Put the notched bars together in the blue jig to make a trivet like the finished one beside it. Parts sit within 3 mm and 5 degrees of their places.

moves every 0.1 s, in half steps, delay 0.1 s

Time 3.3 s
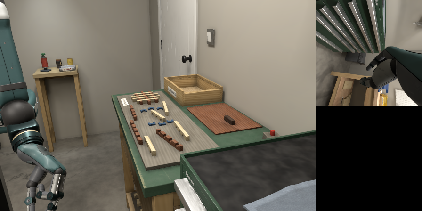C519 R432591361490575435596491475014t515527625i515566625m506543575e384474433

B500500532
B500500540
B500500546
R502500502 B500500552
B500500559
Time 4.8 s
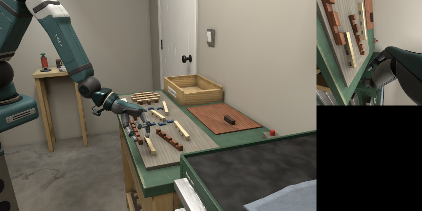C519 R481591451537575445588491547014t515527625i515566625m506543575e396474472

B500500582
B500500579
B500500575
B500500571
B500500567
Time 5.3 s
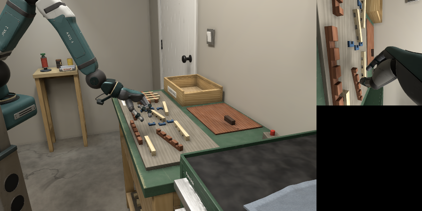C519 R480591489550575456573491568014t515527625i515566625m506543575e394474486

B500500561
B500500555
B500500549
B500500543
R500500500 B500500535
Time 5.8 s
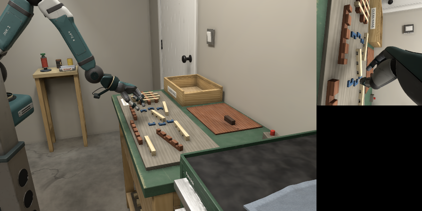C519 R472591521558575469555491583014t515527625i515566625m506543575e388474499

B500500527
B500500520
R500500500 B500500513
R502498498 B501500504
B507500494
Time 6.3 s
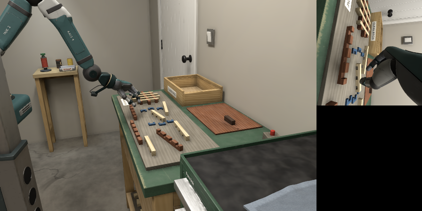C519 R468591529560575473550491586014t515527625i515566625m506543575e386474502

R500500500 B517500483
B528499472
B538499462
R502500500 B547498455
B555497448
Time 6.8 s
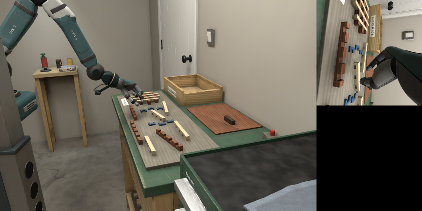C519 R473591530558575467557491581014t515527625i515566625m506543575e387474509

B561497442
B565496440
B567496437
B566496438
B564496440
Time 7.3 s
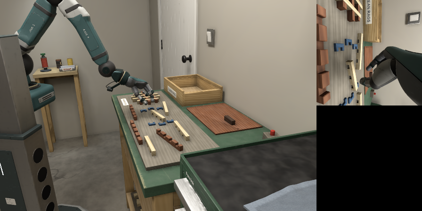C519 R484591533549575455574492566014t515527625i515566625m506543575e396474531

B560497443
B554497450
R499500498 B546498457
B538498465
B527499475
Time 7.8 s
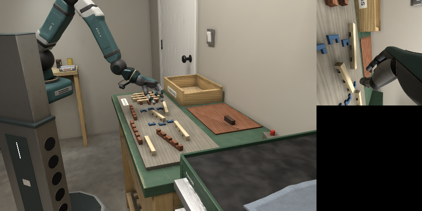C519 R494591533539575446586492551014t515527625i515566625m506543575e407473549

B516499485
R499500498
hold
hold
hold
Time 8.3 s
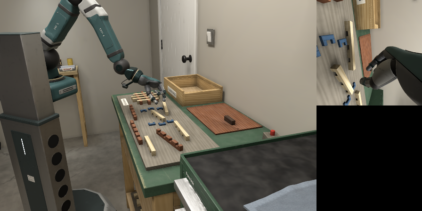C519 R495591533537575445588491547014t515527625i515566625m506543575e411474553

hold
B500500500 E497500
E481500
E455500
E423501
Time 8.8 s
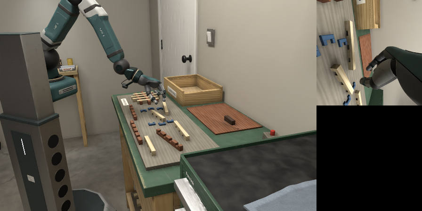C519 R495591533537575445588491547014t515527625i515566625m506543575e411474553

E392501
E367501
E351501
E345501
E349501
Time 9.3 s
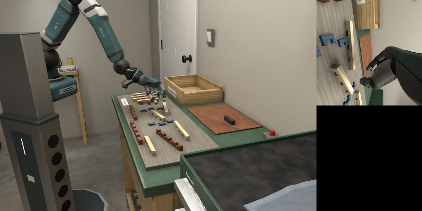C519 R495591533537575445588491547014t515527625i515566625m506543575e411474553

E363501
E385501
E415500
E450500
hold
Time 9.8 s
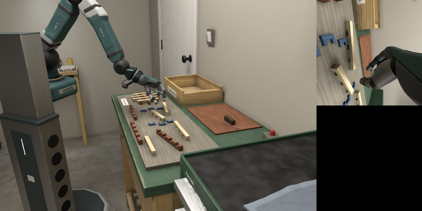C519 R495591533537575445588491547014t515527625i515566625m506543575e411474553

hold
hold
hold
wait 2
R493506499
R483514498498500501500
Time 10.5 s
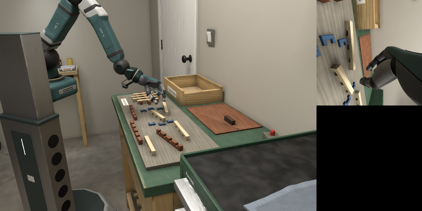C519 R495591533537575445588492547014t515527625i515566625m506543575e411474553

R472528494496500500500
R467540493
R477548494497500499500
R489548497
R497536499
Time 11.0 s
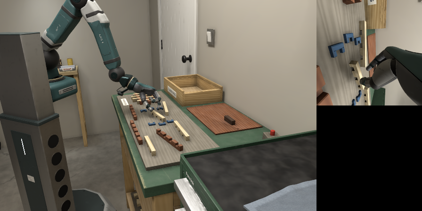C519 R489600532537573443588493548014t515527625i515566625m506543575e415477552

R498522501
R498510501
hold
hold
Rt500507499i500496500
hold
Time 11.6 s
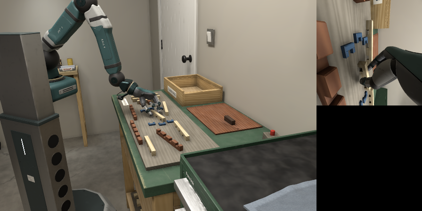C519 R489604532537573443588493548012t515528625i515566625m506543575e419481551

Rt500506500i500496500
Rt500504500i500496500
Rt500503500i500496500
Rt500504500i500495500
Rt500502499i500497499m500500499
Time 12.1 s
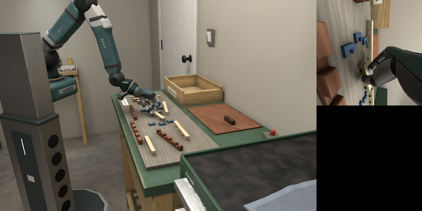C519 R489604532537573443588493548003t515534624i515561626m506543575e419481551

Rt501507498i501493498m500500497
Rt502512496i502489496
Rt502513496i502488496m500500497
R500498500t501513496i502487496m500500497
R500486500i502488496m500500497
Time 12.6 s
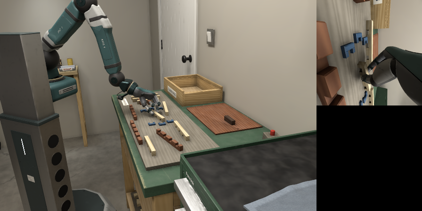C519 R489604532537573443588493548001t515535624i516559625m506544571e419481551

R504470498m500500497
R521460489498500501500m500500497
R543460479498502501500
R564476468t502513496m500500497
R577492461501504502500
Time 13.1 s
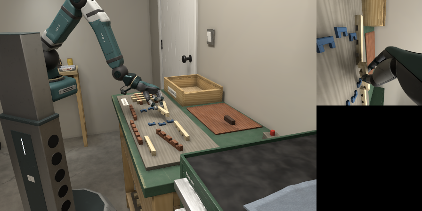C519 R497596528536573442588494547001t515536624i516559625m506544567e416478550

R582500459501504502500m500500497
R582500459498504501500
R577500461
R567500469m500501499
R550500478500502500500
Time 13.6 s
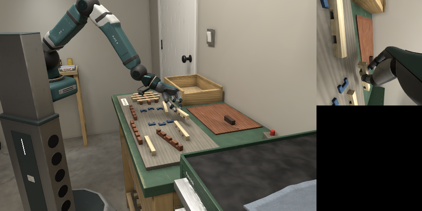C519 R516596518533573441589495544001t515536624i516559625m507544564e422485547

R531500486
R512500493
R504498498
hold
hold
Rm499497499
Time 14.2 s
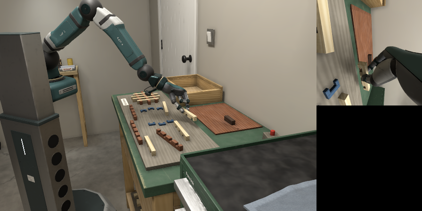C519 R522596515533573441590495544002t515536624i516559625m507545563e425489545

hold
hold
Rm499498501
hold
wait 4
R500516500497498499500
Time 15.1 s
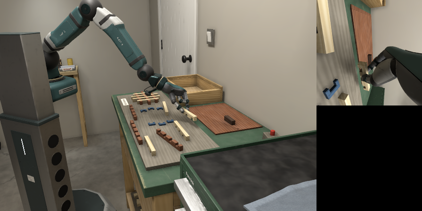C519 R522596515533573441590495544000t515536624i516559625m505541563e425489546

R498532501495496498500
R500536500495496498500
R500530500496496500500
R498522501
R500514500
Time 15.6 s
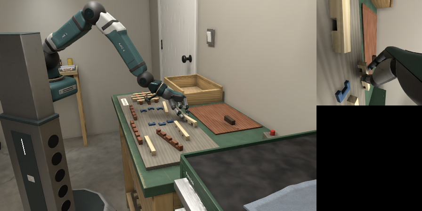C519 R522604515535571439589497546000t515536624i516559625m505541563e428493545

hold
R500502500
hold
R500502500500500500500
Rt501510497i501491497
Rt500503499i500497499
Rt500499500i500501500
Rt500497500i500503500
Rt501495500i500504500
hold
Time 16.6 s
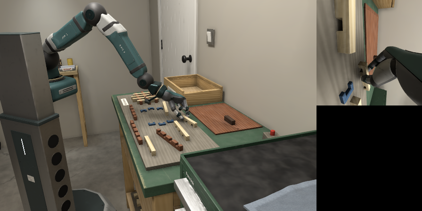C519 R522605515535571439589497546003t515533624i516562626m505541563e429495545

Rm501501503
Rt500498500m501500504
R500496500m501502506
R500480500m500501505
R501464497504502498500
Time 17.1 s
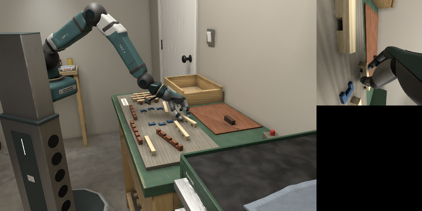C519 R522605515535571439589497546009t515529624i516565626m506541567e429494545

R506458481520518494500m500500502
R512462462538532491500m500500502
R518474452548542488500
R517488450551544484500m500501502
R513496452552546483500
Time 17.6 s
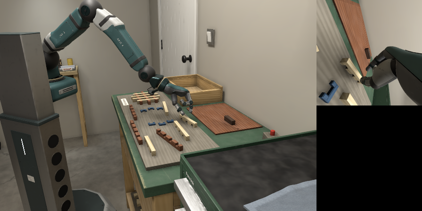C519 R524596509528582450595482525009t515529624i516565626m506542572e426491542

R512498455554546483500
R511500456553546481500m500501501
R511500456552546479500m500501501
R509500457550546480500m500501501
R509500457550546480500
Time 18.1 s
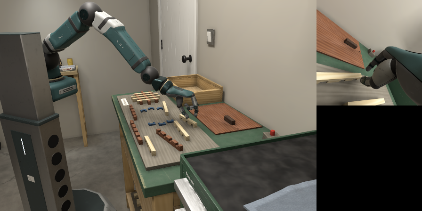C519 R528596498529594484590468470010t515529624i516565626m506543573e427495536

R509500457551546477500
R508502455551546477500
R508502455550546475500
R509504452549544476500
R509504450547542477500
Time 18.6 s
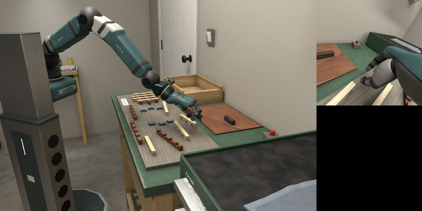C519 R531596488547587513561478423010t515529624i516565626m506544574e427500530

R509504452541538478500
R506502460530528484500
R504502473518518491500
R503498485509508495500
hold
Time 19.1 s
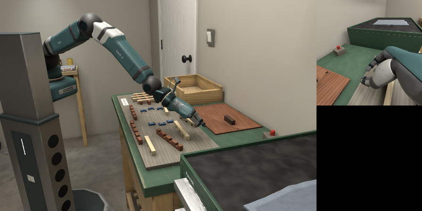C519 R534597478565573522533499405010t515529624i516565626m506544574e428505525

hold
hold
B499500502
B494500506
B488500513
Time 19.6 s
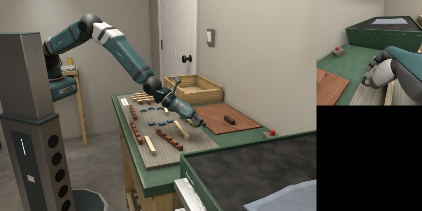C519 R534596477566572522532500405010t515529624i516565626m506544574e428505525

B481500520
B475499527
B468499534
R500500500 B462499539
R500500500 B457498544
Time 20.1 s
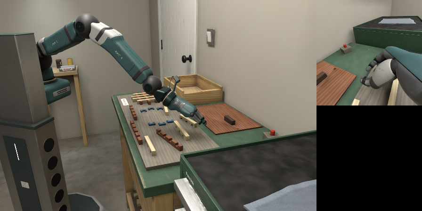C519 R535596484563572529542500409010t515529624i516565626m506544574e424505519

B452498551
B447497556
B443497560
R500500500 B439496564
B436496567
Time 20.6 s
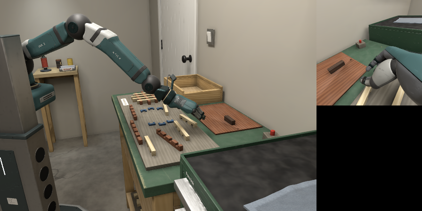C519 R535596496556572541559500419010t515529624i516565626m506544574e420506511

R500500502 B433495571
B430495573
B428495575
B427495575
B427494577
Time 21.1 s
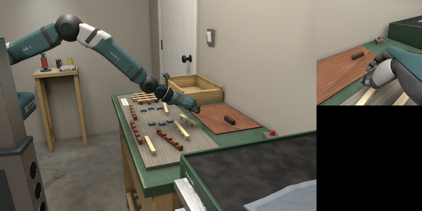C519 R531596512543572555579500438010t515529624i516565626m506544574e416505495

B427494577
B428494575
B428495573
B429495572
B433495570
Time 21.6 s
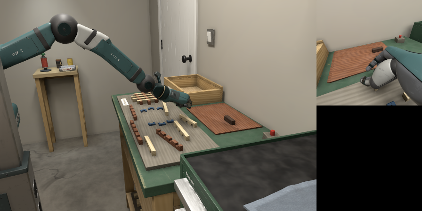C519 R523596527525572565593500464010t515529624i516565626m506544574e417505478

B435495569
B439496564
B442496559
B447496555
B452497549
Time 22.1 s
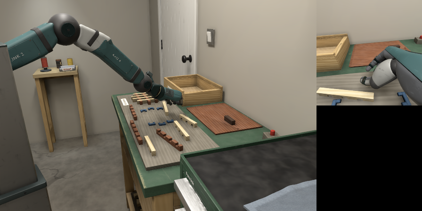C519 R511596538508572569599500488010t515529624i516565626m506544574e422505463

R500500500 B457497542
B462498537
R500500500 B468498530
B474499523
R500500500 B481499516
